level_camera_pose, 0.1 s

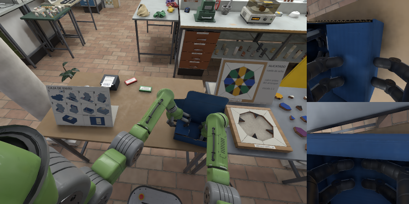R 316 792 366, 7 98 20, -25 21 -94, 10, tips 18 -13 131, 18 13 130, -18 13 130, -18 -13 130. L 168 726 400, 44 89 -12, -86 45 25, 45, tips 19 31 131, 18 -30 130, -18 -30 130, -18 30 130. Base. Camera 796, 0 79 62, 100 0 0
R579698341507598520475521406010t500500500i500500500m500500500r500500500 L542682350544589488414545525045t500500500i500500500m500500500r500500500 B500500500

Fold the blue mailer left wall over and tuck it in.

R579701341508598520474521406011i500501500m500514509 L542684350536593490411537526045t499499500i500499501r500500501
